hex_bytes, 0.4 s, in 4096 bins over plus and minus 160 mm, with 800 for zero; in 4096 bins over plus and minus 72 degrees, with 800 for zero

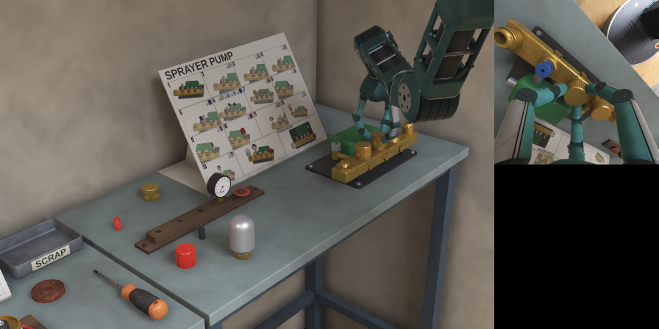R 290 618 1424, -1 100 0, -55 0 -84, 33, tips 0 -26 152, 20 12 152, -21 12 151. Base. Camera 707, -1 44 90, 100 3 0

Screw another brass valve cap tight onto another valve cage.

7F7804805800803D16E188008327E67CD7E77E783D7DC7E6800800800
